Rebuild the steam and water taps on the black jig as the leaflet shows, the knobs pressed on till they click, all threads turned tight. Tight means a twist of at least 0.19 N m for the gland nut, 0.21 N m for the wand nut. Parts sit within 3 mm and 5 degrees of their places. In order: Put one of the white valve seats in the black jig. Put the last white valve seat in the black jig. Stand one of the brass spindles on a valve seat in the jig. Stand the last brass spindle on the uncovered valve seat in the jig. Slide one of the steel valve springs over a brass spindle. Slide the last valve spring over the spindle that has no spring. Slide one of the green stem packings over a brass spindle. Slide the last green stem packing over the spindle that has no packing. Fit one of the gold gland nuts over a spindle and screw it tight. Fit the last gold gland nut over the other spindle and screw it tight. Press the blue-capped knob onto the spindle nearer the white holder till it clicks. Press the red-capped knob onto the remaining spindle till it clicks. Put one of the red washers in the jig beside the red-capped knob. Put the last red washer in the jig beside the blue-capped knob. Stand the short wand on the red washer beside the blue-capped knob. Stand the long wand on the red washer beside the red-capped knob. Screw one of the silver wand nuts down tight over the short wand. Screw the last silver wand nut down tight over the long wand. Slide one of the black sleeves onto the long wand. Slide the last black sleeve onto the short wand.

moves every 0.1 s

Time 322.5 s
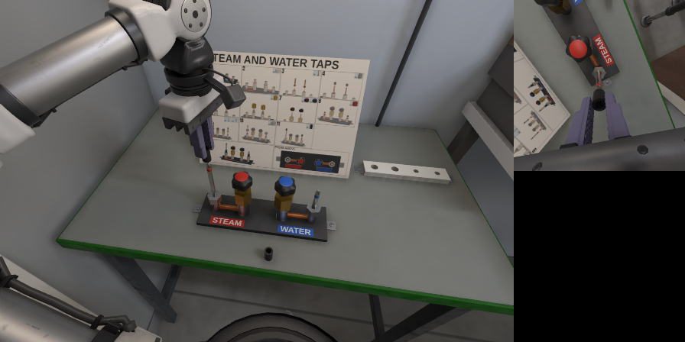C545 R475584339500600499459499409017e422546269 E508546

hold
hold
R499505501501500501500
R500511500
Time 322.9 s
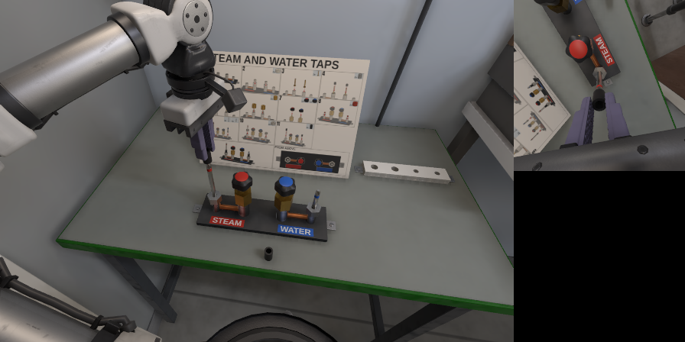C545 R475585340500600500459500409017e421546269 E508546

R500514500
R500516500
R500524500
R500532500
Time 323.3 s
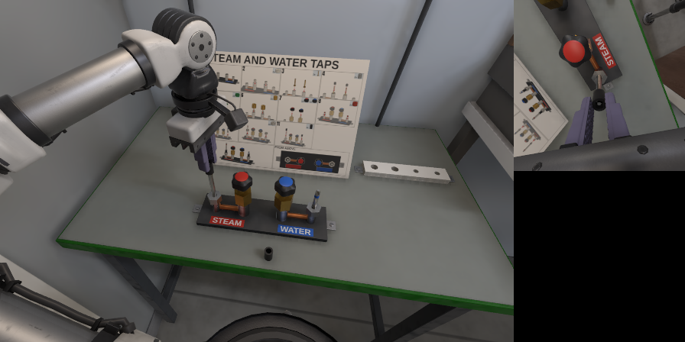C545 R475594340499600500459500409017e420549269 E508546

R500537500
R500537500
R500533500
R500526500500500500511
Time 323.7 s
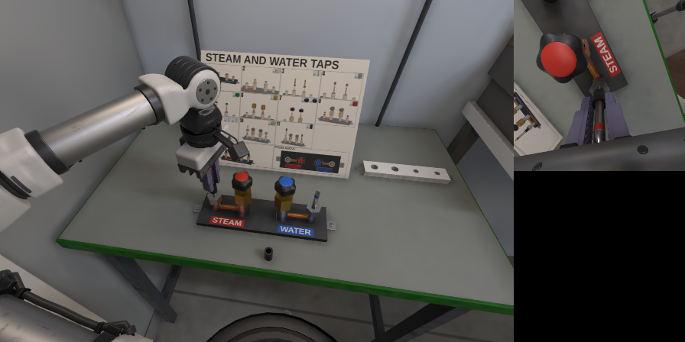C545 R475609339499600500459500409017e418557270 E508546

R500514500
hold
R500500500
hold
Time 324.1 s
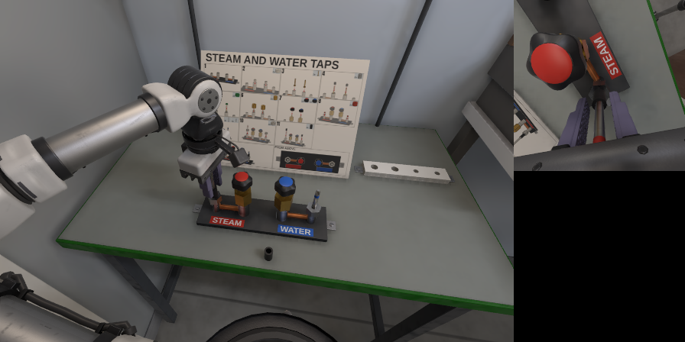C545 R475611339499600500459500409028e417558270 E508546

hold
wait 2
R500488500
R500474500
R500460500
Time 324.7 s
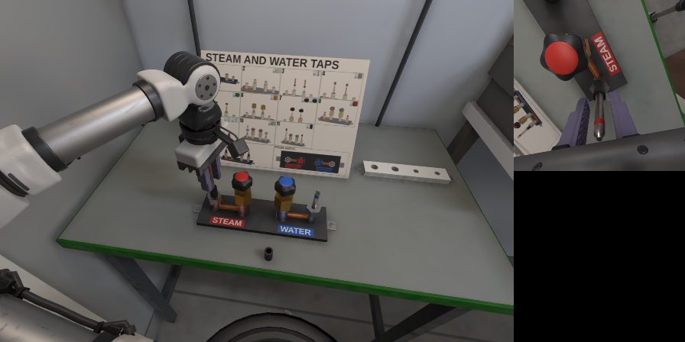C545 R475604339499600500459500409028e418556270 E508546

R501452499500500500504
R506452495499501499500e508477498
R513461488498503497500e506482498
R524485477496507493500e500499498
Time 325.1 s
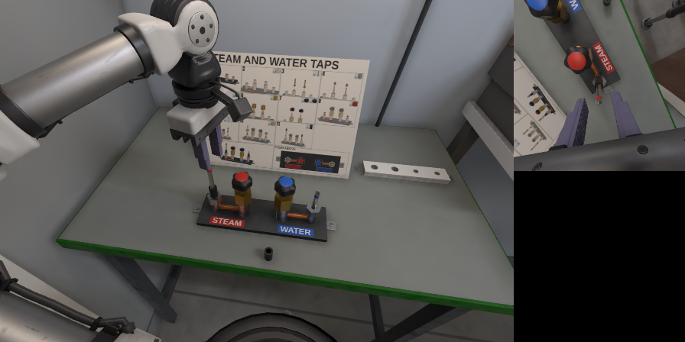C545 R479586336502600498456500410032e421548269 E508546

R534509468494510489500
R537525465493511488500
R536531466493511490500
R534535468494510490500
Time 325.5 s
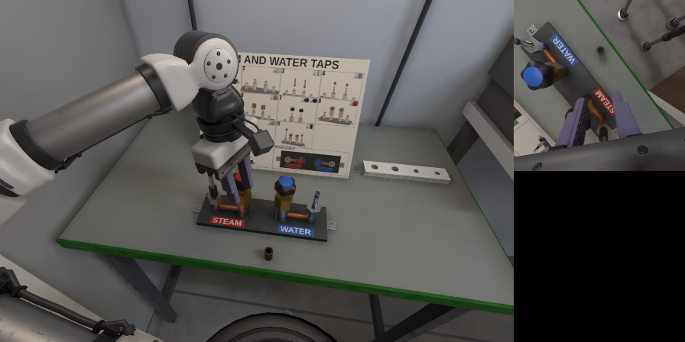C545 R494596321516598487442499419032e418556270 E508546

R531538470493509491500e494526506
R527540473494508492500
R522541477495507493500
R514535486497504496500
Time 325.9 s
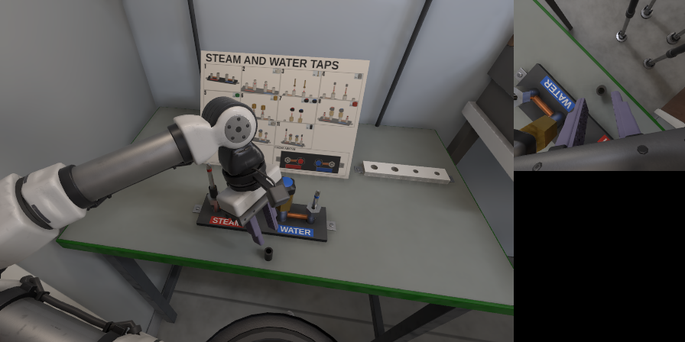C545 R505613311525594477433500425032e416568273 E508546

R506526494
R502514498
hold
hold
hold
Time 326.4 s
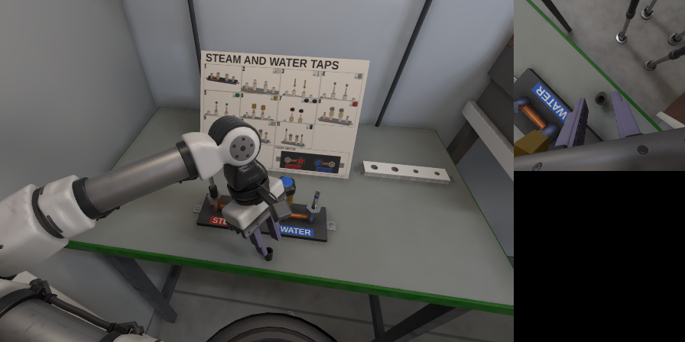C545 R506619310525594477433500426032e416572273 E508546

R500509501
R500517501
R500520500
R500517500
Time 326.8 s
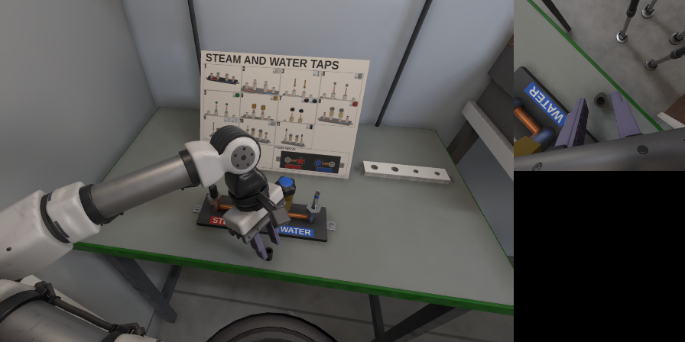C545 R506624310525594477433500426032e415575273 E508546

R500510500
hold
hold
R500500500500500500478
hold
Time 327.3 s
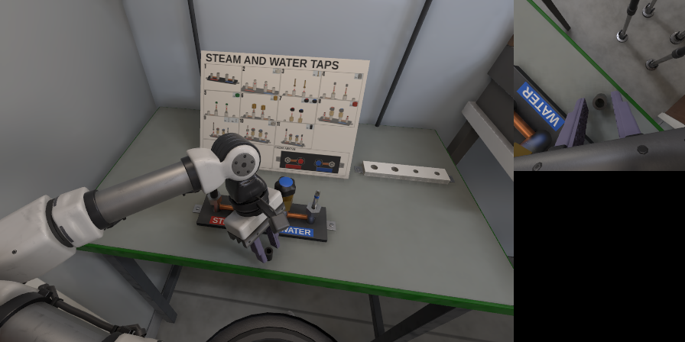C545 R506627310525594477433500426032e415576273 E508546

hold
hold
hold
hold
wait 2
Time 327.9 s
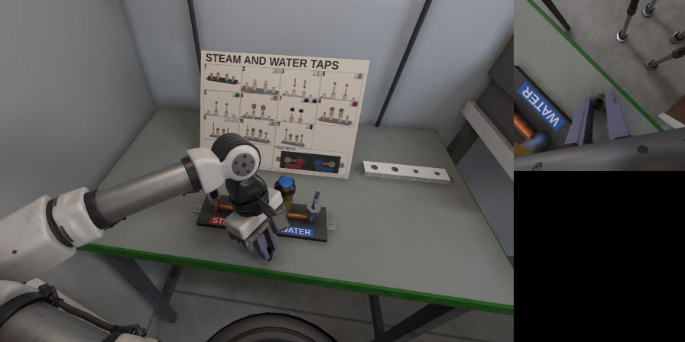C545 R506627310525594477433500426017e415576273 E508546

R500487500
R501473501
R504460503
R508453506e507473511
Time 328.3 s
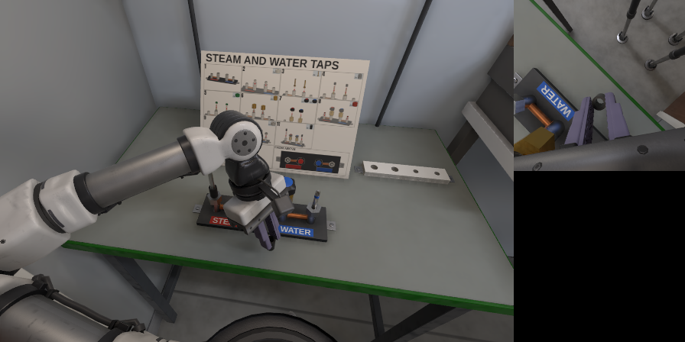C545 R507614311525594477433500426017e416571275 E508546

R515451512499496500500e511468517
R522453519499491500500e515467522
R530460525500488500500e520468527
R536468529500486499500e524469529
